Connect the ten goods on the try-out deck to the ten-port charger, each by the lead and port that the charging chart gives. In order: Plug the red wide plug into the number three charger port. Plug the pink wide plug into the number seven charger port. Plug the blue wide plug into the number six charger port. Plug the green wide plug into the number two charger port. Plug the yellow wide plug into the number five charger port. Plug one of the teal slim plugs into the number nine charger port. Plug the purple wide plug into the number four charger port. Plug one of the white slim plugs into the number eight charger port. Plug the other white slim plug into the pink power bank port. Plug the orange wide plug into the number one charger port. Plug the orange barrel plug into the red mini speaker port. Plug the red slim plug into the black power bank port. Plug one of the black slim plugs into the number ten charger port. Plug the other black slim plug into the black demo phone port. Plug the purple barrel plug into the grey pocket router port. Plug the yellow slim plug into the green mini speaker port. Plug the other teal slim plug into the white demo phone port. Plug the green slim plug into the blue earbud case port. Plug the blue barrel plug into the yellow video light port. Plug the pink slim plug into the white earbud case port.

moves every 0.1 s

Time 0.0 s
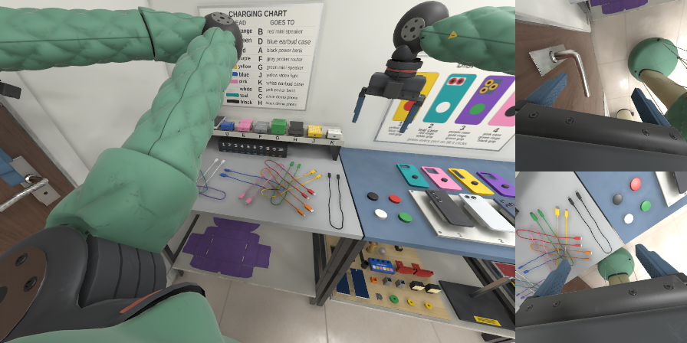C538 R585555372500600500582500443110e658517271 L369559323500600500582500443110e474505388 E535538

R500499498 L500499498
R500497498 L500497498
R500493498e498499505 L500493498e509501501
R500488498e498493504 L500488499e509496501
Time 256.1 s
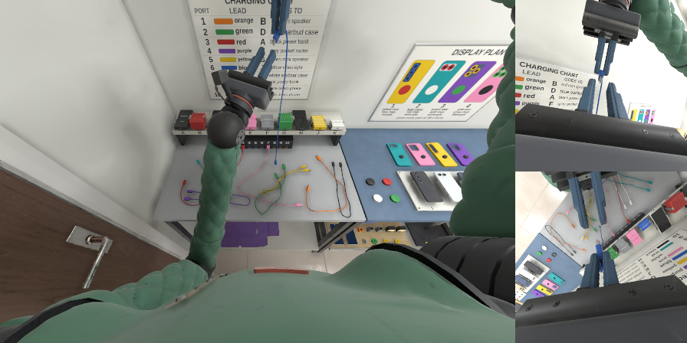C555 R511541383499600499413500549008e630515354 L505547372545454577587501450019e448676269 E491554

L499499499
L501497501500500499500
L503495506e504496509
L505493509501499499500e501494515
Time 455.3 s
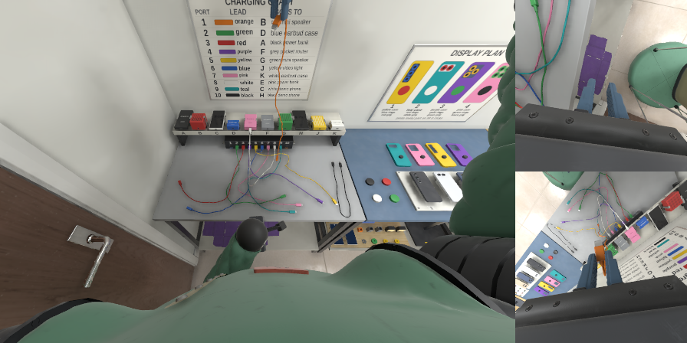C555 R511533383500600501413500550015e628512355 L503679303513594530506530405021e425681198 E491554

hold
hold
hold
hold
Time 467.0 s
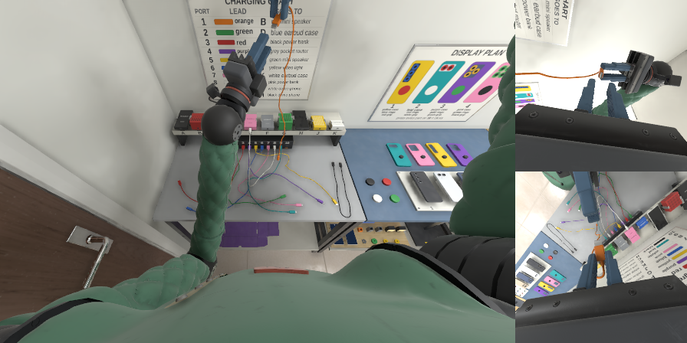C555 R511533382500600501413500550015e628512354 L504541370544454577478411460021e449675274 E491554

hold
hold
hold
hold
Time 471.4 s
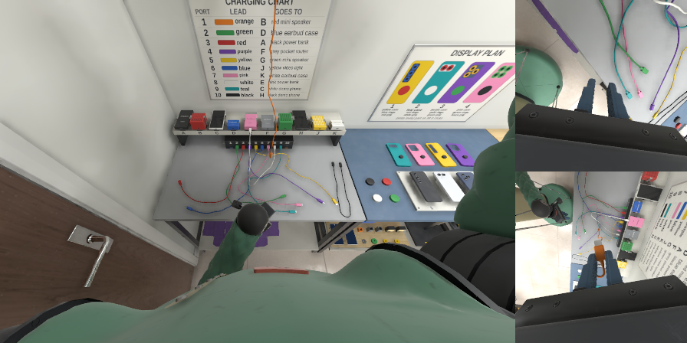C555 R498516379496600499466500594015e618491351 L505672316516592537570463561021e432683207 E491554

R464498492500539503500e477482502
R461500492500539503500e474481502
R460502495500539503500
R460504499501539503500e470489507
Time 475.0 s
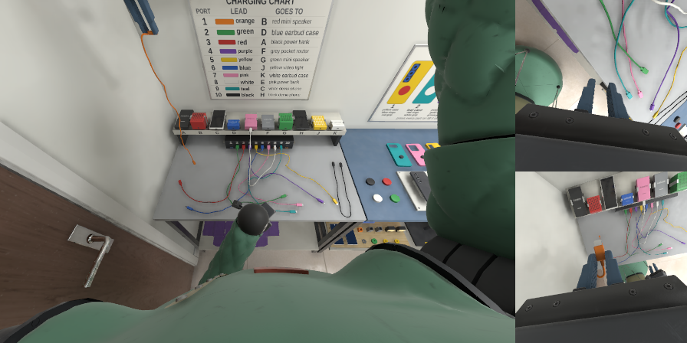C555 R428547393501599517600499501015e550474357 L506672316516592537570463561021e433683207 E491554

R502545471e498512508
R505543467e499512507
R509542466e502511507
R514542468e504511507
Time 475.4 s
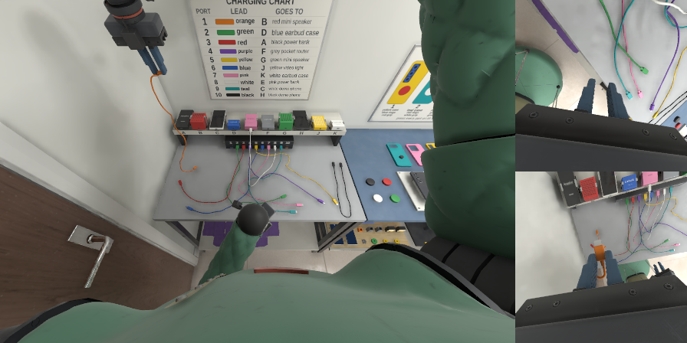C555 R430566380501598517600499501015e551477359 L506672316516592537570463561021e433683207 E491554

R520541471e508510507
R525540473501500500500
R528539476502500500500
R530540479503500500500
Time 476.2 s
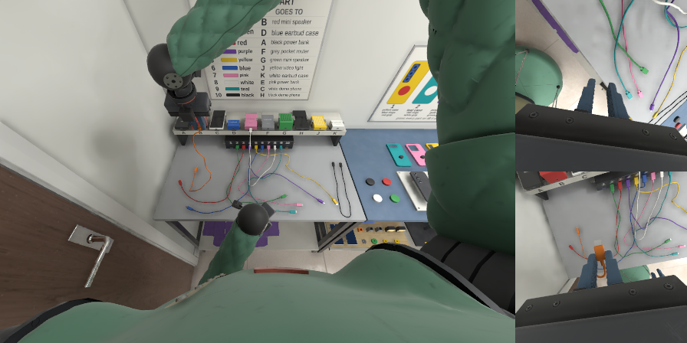C555 R453603366500597525600500501015e559482363 L506672316516592537570463561021e432683207 E491554

R532540513506500500500e510517509
R529543517506500500500e507522511
R520543521506500500500e502529514
R513545524506500500500e508548521
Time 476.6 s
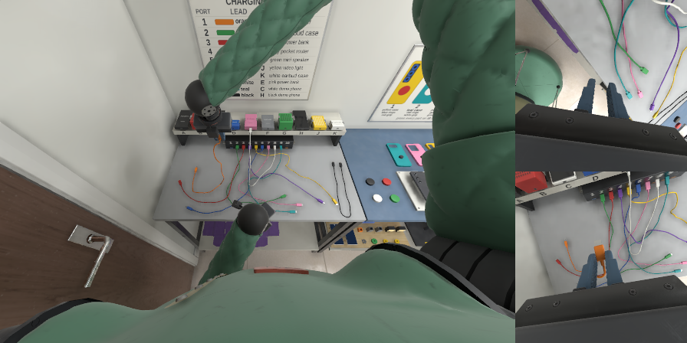C555 R465621374500594533600500501015e562490367 L505672316516592537570463561021e432683207 E491554

R506545527506500499500e514565526
R502545530506500500500e510566523
R498543530506500500500e506562518
R497544529505500500500e506563515
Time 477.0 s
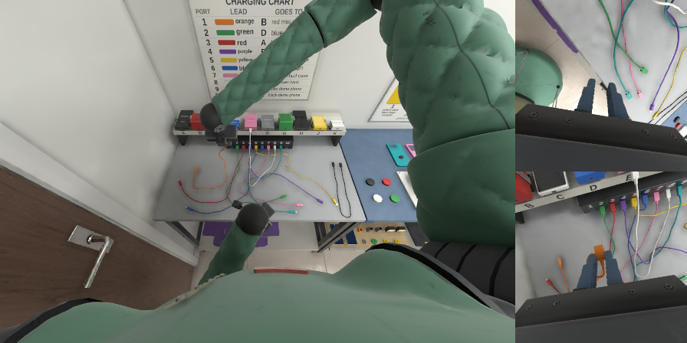C555 R466641386500592540600499501015e566516375 L505672316516592537570463561021e432683207 E491554

R496546528504500500500e498554511
R494545527503500501500e497553508
R493546525e499559506
R495547524501500500500 Le500500503
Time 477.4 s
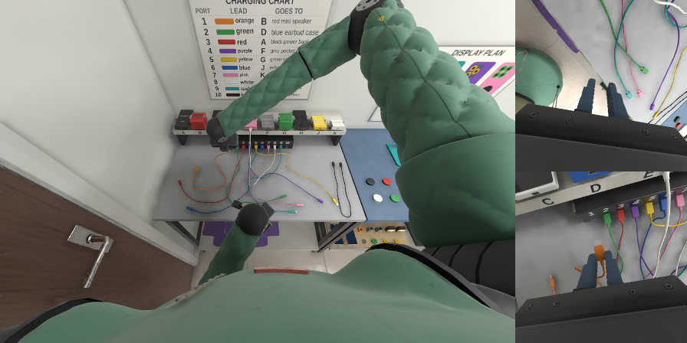C555 R464660398500590543600499500015e567538379 L505671316516592537570463561021e433683207 E491554

R496543526
R497537527e497543500
R498530524e506547499 Le500501503
R500518518e505533498
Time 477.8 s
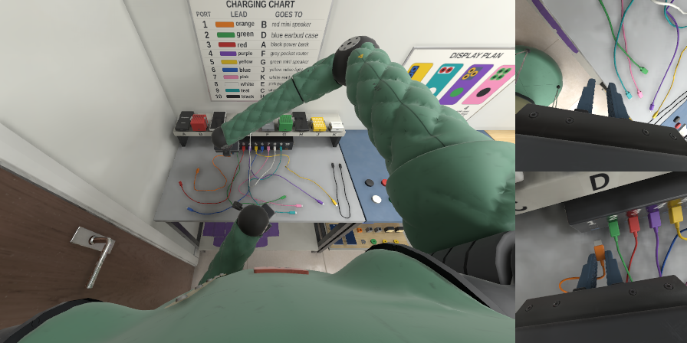C555 R463679409501590544600499501015e566557379 L506673315516592537570463561021e432683206 E491554

R500510510e501518499 Le503508506
hold
hold
hold
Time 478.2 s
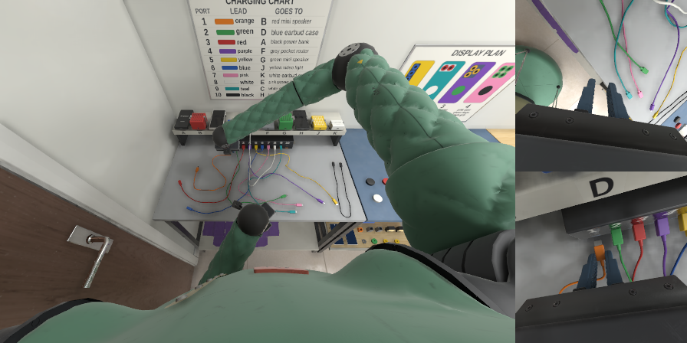C555 R463681411500590544600499501015e566559379 L505672315516592537570463561021e432683206 E491554

hold
hold
R499499499
hold
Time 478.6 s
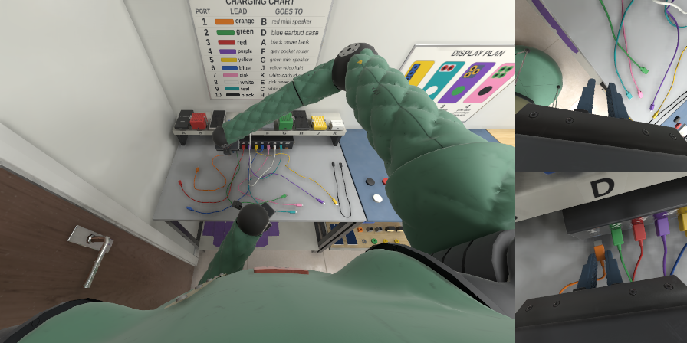C555 R463681412500590544600499501015e566559379 L505672315516592537570463561021e432683207 E491554

R499498499
R499498499
hold
hold
R500498503501500501500
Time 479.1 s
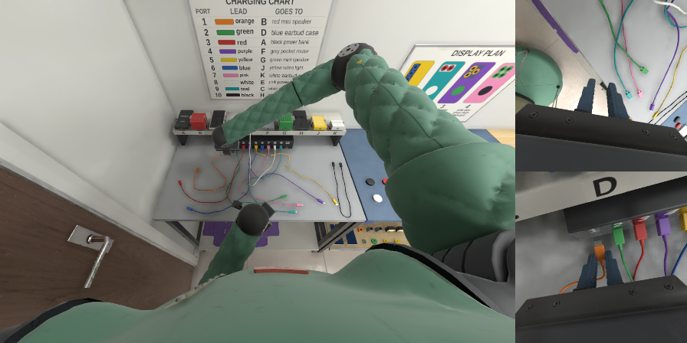C555 R463681411500590544600499501015e566559379 L505672315516592537570463561021e432683207 E491554

R500498507
R500498508
R499498507
hold
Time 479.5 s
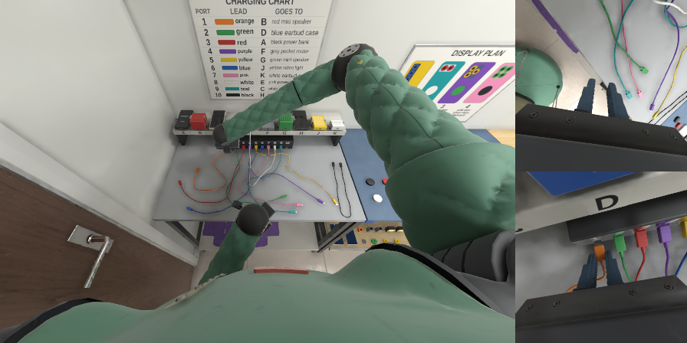C555 R463680415500590544600500501015e566560379 L505672316516592537570463561021e432683207 E491554

hold
R500499501
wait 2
R500499504
R500499507
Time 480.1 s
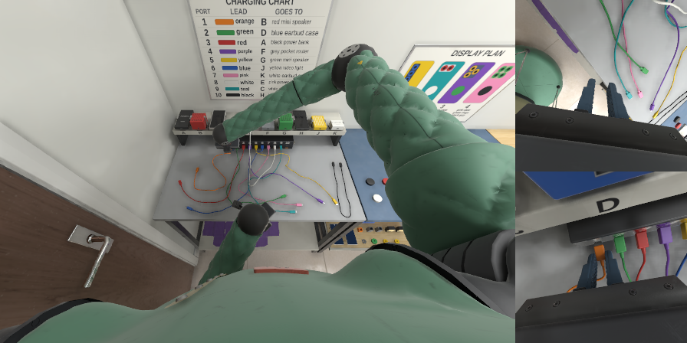C555 R463680415500590544600500501015e566560380 L505672316516592537570463561021e432683207 E491554

R500499508
R500499509e496502500
Re496501500 L500499500
hold
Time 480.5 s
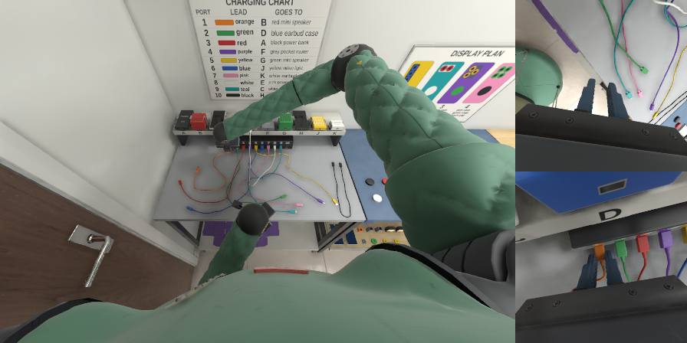C555 R462681417500590543600500501015e566560380 L505672316516592537570463561021e432683207 E491554

R500499501
R500499498
hold
hold
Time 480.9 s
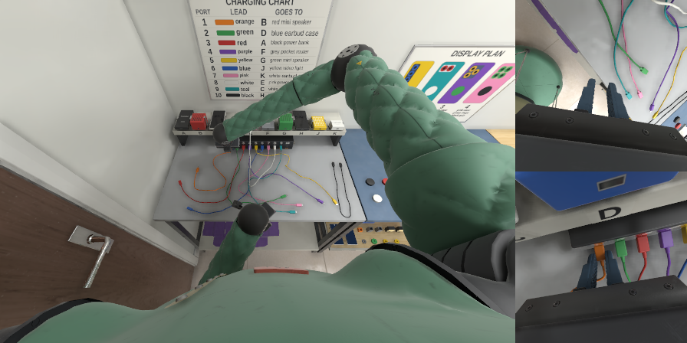C555 R463681416500589545600500500015e566560379 L505672316516592537570463561021e432683207 E491554

hold
L490502483495500505500
L481507467490499510500
L482515454486498505500
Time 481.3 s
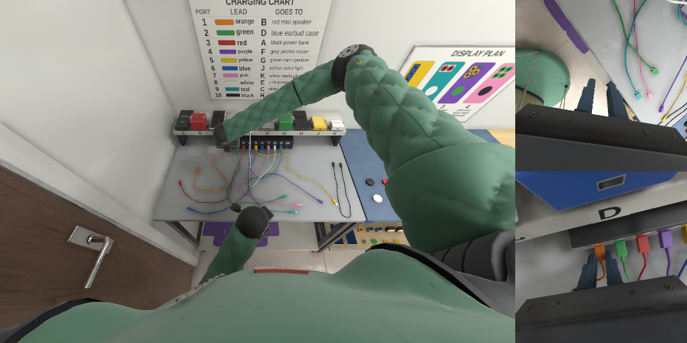C555 R463681416499589545600500501015e566560379 L502673309510595530572472564021e431683204 E491554

L488523449484496496500e498493457
L494530449484494490500
L497532455486494488500
L499521471492496492500
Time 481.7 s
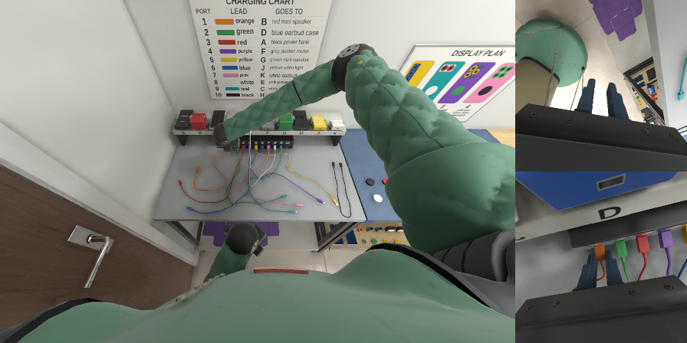C555 R463680417499589545600500501015e566560379 L499685289519598510564480574021e431677181 E491554

hold
hold
hold
L500499499500500500500
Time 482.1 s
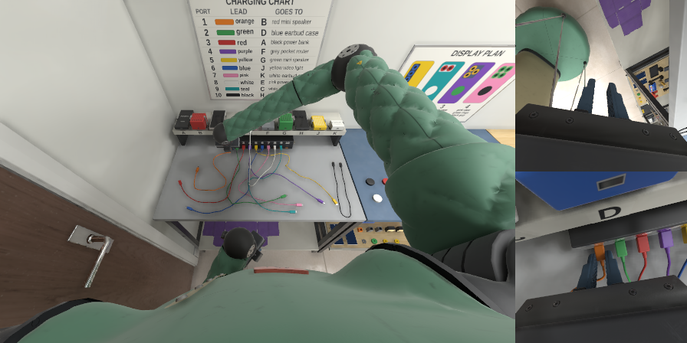C555 R463680417500589545600500501015e566560379 L499687287522597508563480575021e430676178 E491554

hold
R500499498500500500510 L500499499
hold
hold
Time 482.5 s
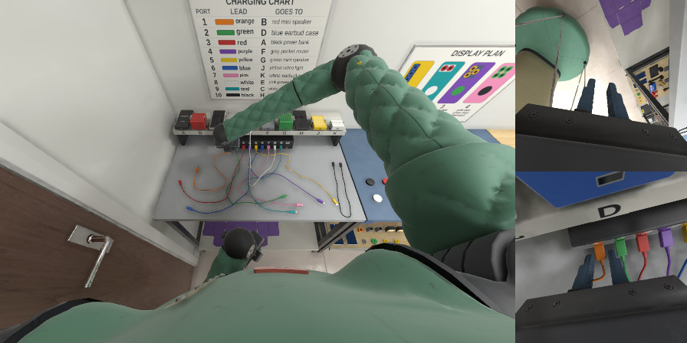C555 R463681416500589545600500501025e566560380 L499687287522597508563480575021e430676178 E491554

R500498499
R500491493
R500480482e501487501
R498473469499501500500e502483501 Le500502505
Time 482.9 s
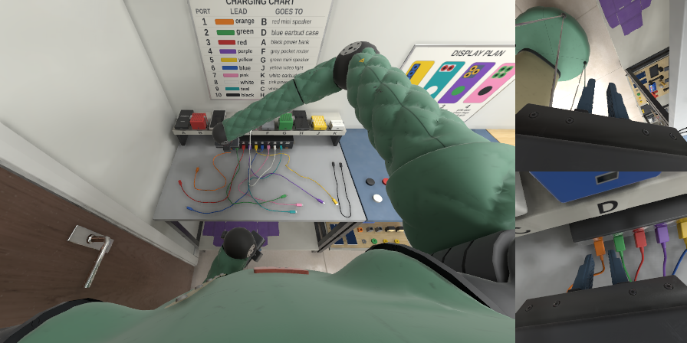C555 R463677413499589545600500501025e567557380 L499687287522597508563480575021e431676178 E491554

R494472455e499486500
R482478453499502500494e486494501 L500499499e501499504
R464490459499503500500e465504501 Le503507505
R450500467498503499500e450515500
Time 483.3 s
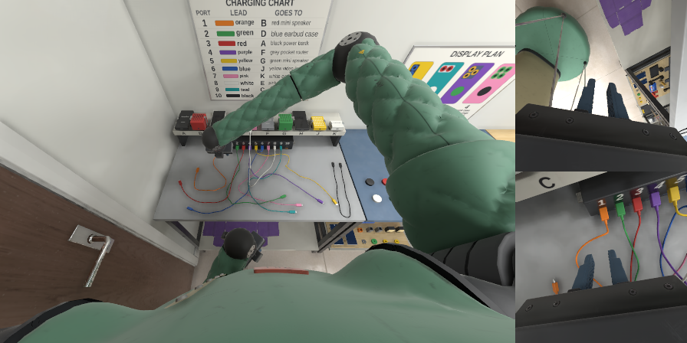C555 R455669396500590543600501498024e561553381 L498687287522597508563480575021e430676178 E491554

R442499473499503500500e446513498
R444503475499503500500e445517495
R446504476499503500500e447518493
R456507480499502500500e456518492
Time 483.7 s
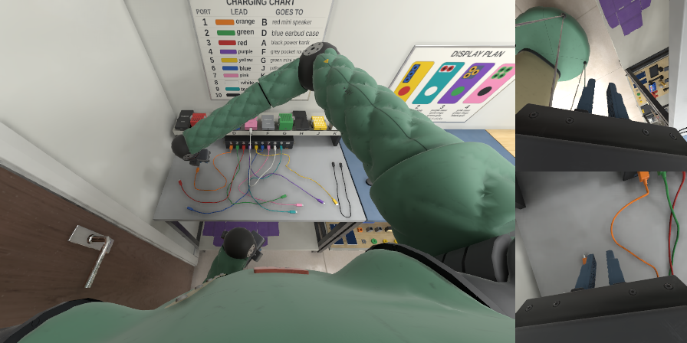C555 R432670385503591541600500493019e539559378 L499687287522597508563480575021e431676178 E491554

R469514485e466521492
R483512492500501501500e482514495
R495506497
R500500500
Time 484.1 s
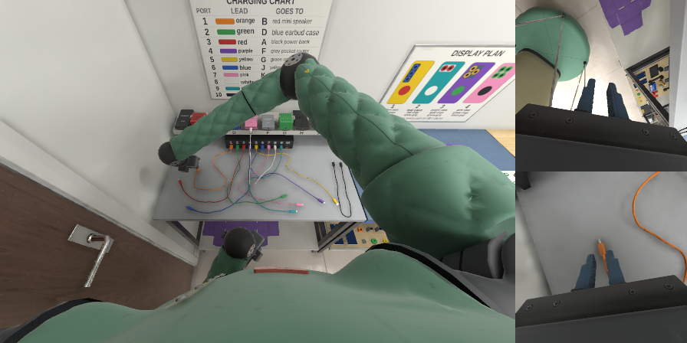C555 R423675381504591541600500491019e530564376 L499686287522597508563480575021e431676179 E491554

hold
hold
hold
hold
R502498499
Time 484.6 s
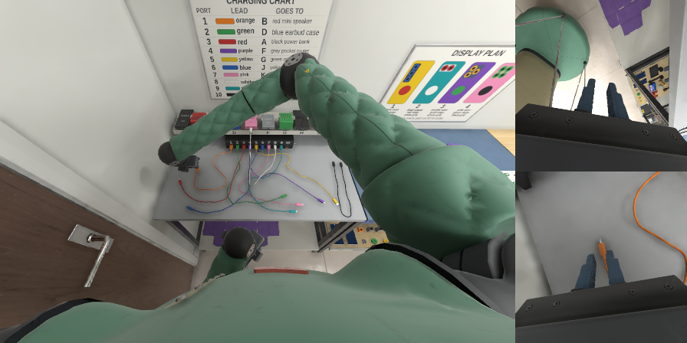C555 R423675381503591541600500492019e530564376 L499686287522597508563480575021e431676179 E491554

hold
R502498500
hold
hold
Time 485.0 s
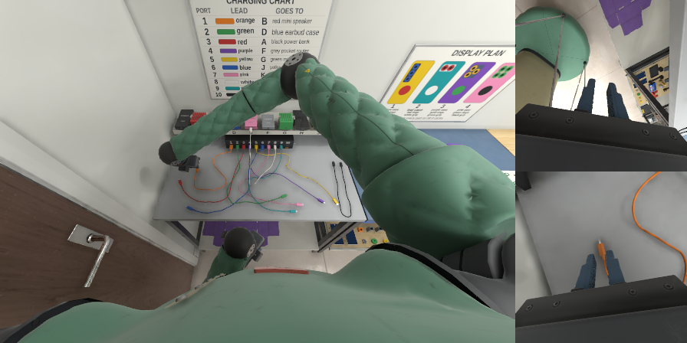C555 R423674381503591541600500492019e530563376 L499686287522597508563480575021e431676178 E491554

R502507504500497500500
R503515508500495500500
R503519507500495500500
R502518504
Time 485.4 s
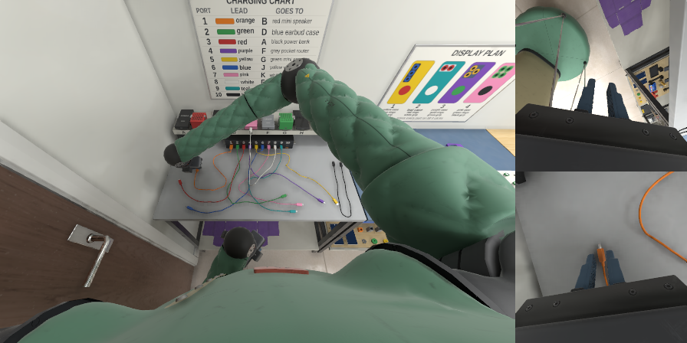C555 R423681384501591541600500498019e531567376 L499686287522597508563480575021e431676178 E491554

R502514501500498500500e498509498
R501509500
hold
R501501498
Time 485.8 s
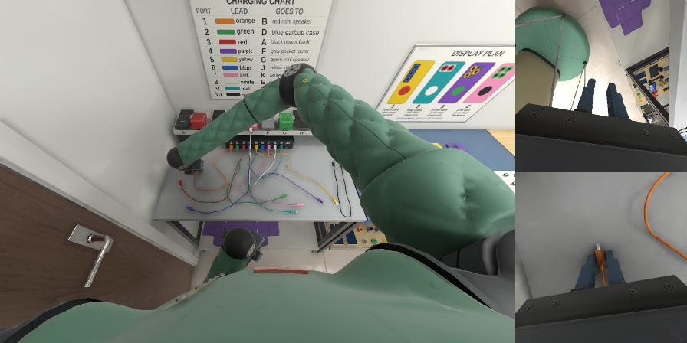C555 R423685384501591541600500499019e530570375 L499687287522597508563480575021e431676178 E491554

hold
R501499499500500500481
hold
hold
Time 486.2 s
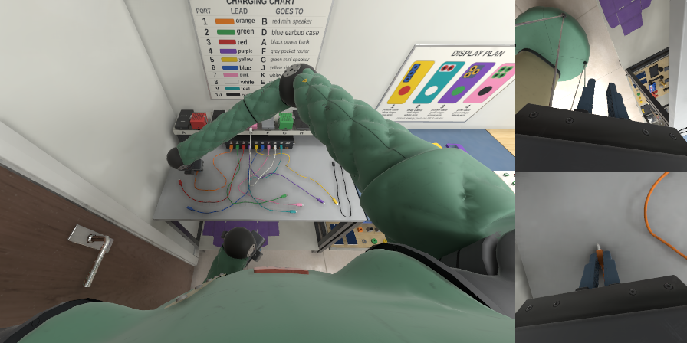C555 R423685384501591541600500499009e530570375 L499687287522597508563480575021e431676178 E491554

hold
hold
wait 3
R501480501
R502461504e509476505
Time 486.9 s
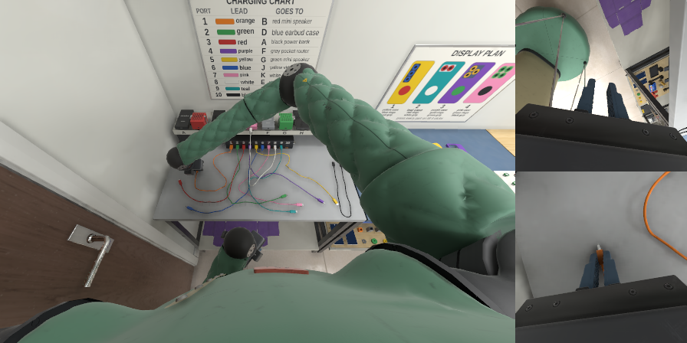C555 R423683384501591541600500499009e531568376 L499687287522597508563480575021e431676178 E491554

R503448514e512468506
R504446525e513467505
R505447536499499500500e515470505 Le501500504
R505454542e513474504
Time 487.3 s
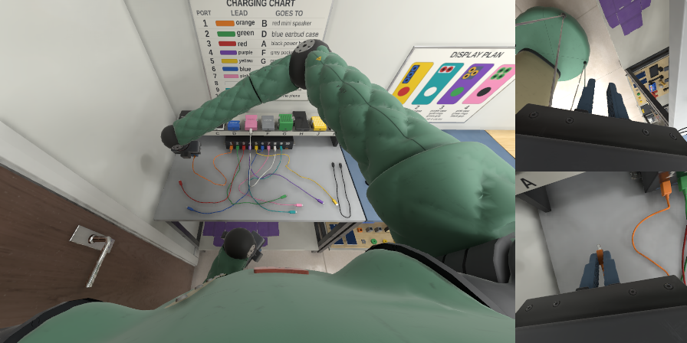C555 R424663394500591541600500499009e536555378 L499688287522597508563480575021e431676178 E491554

R504466546e511486502 Le502505505
R502477545e504494501
R502490537e500499500
R502498526 Le501500503
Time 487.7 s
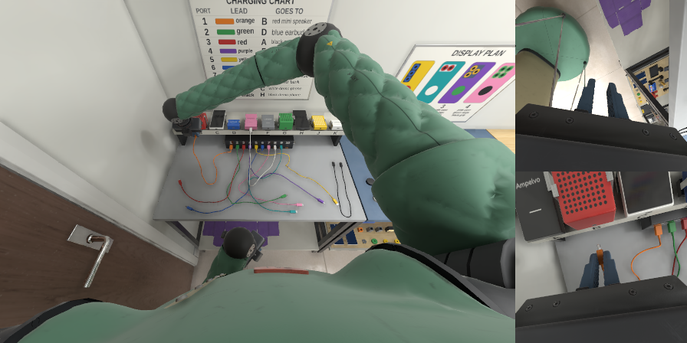C555 R425651413500592540600500500009e539548379 L499686287522597508563480575021e431676178 E491554

R501498513
R501498503
hold
hold
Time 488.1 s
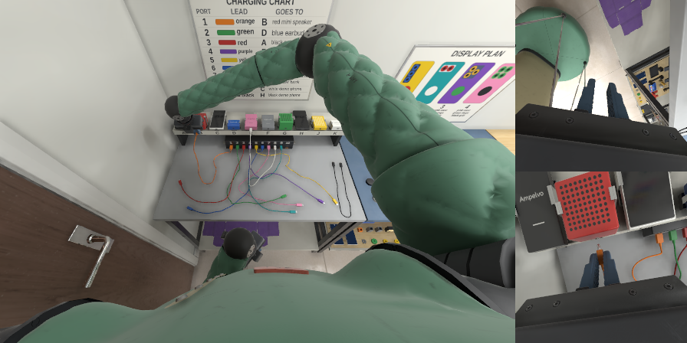C555 R425652416500592540600500500009e539549379 L499687287522597508563480575021e431676178 E491554

R501498503500499500500
R502499507
R502499508
R501498506500500501500
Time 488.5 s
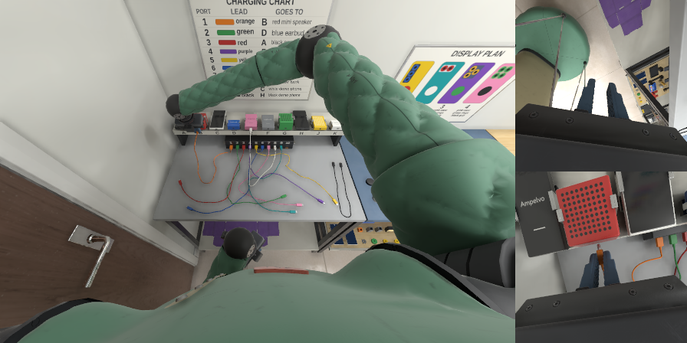C555 R425652419500592540600500501009e539550379 L499687287522597508563480575021e431676178 E491554

R501498506
R501498509
R501498509
R501498509
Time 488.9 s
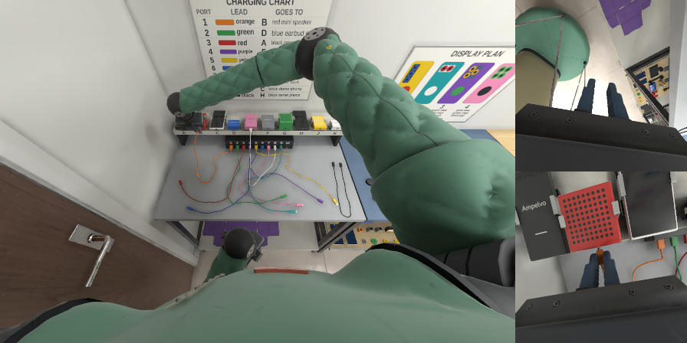C554 R425652421500592539600500501009e539551379 L499687287522597508563479575021e431676179 E491554

hold
hold
R501498501
R502498498
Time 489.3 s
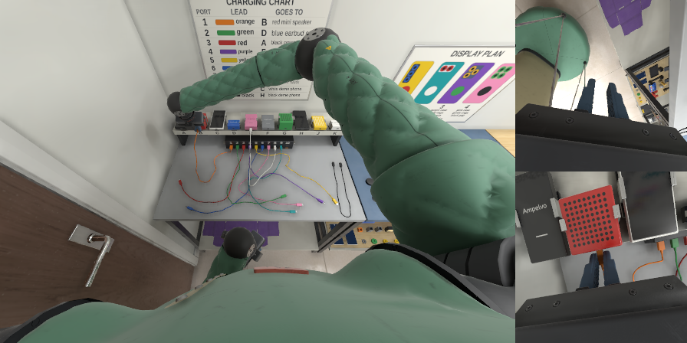C555 R425652422499592539600500501009e539551379 L499687287522597508563480575021e431676179 E491554

hold
hold
hold
R501498498500500500510
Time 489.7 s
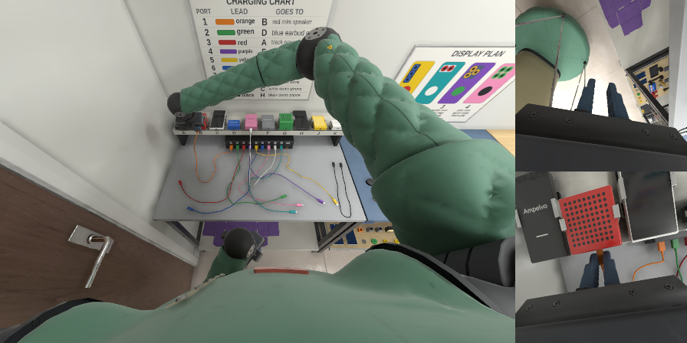C555 R425652421499592540600501501009e540551379 L499687287522597508563480575021e431676178 E491554

hold
hold
hold
R501493492
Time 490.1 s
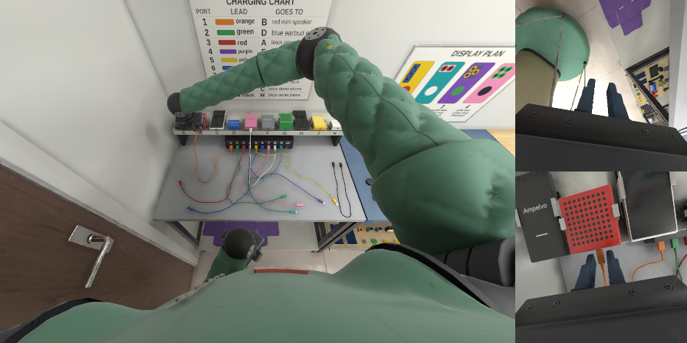C555 R425652421499592540600501501019e540551379 L499687287522597508563480575021e431676178 E491554

R501485481
R501482467500498500500e503488500 Le501502503
R500489454500495500500e501489500
R496500446500492500500e498498500 Le501502505
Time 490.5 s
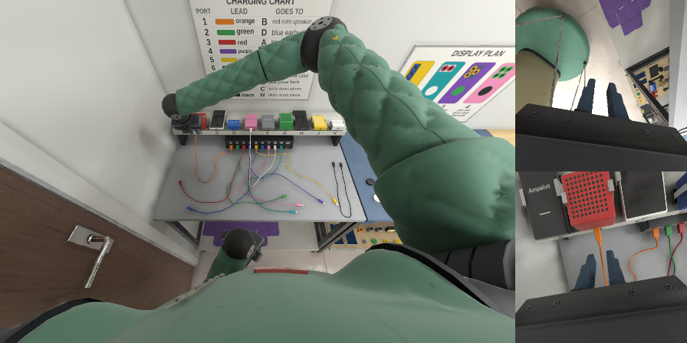C555 R425646408498592540600501504019e542545379 L499686287522597508563480575021e431676178 E491554

R490512448500489500500e491507499
R484520451500487500500
R481526451500485500500
R480525454500485500500e479518496 Le501500504
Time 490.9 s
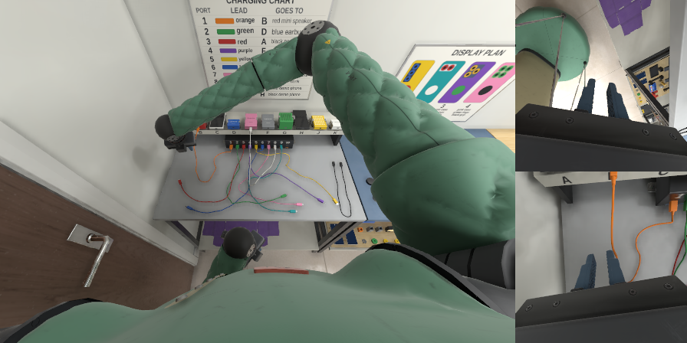C555 R419654387490591540597501523019e537548378 L499686287522597508563480575021e431676179 E491554

R479527453500485500500e475519495
R480526456500487500500e475520494
R482527458500488500500e478522494
R485526466500490500500e480520494
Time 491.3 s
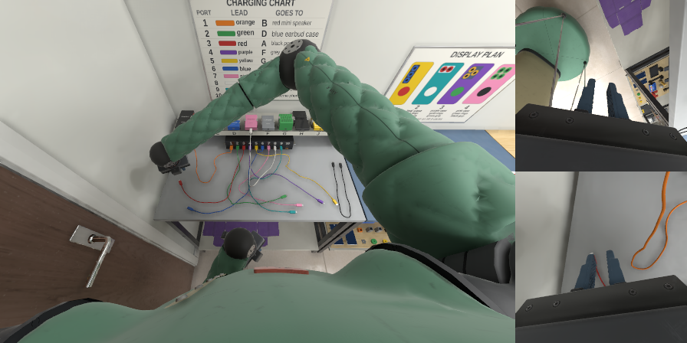C555 R410667369483591537591500542019e527557376 L499688287522597508563480575021e431676178 E491554

R490525477500493501500
R496518488500496501500
R500508495
R501500498
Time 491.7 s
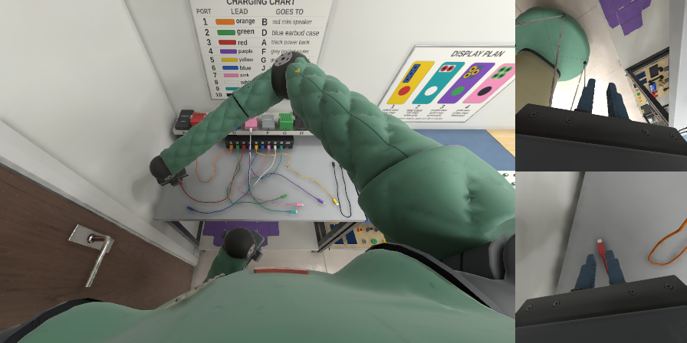C555 R408675362480591536588500548019e523562375 L499687287522597508563480575021e431676179 E491554

hold
hold
R499507504500499500500
R497515508500498499500
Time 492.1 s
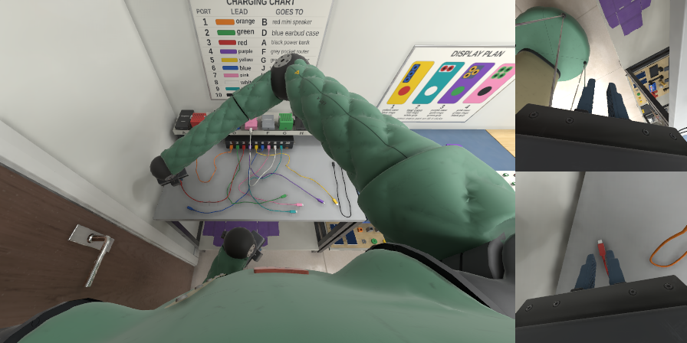C555 R407677363480591535587500549019e523563375 L499687287522597508563480575021e431676179 E491554

R497519507501498499500e492513496
R498516504e495510497
R500513501e498509498
R501509499
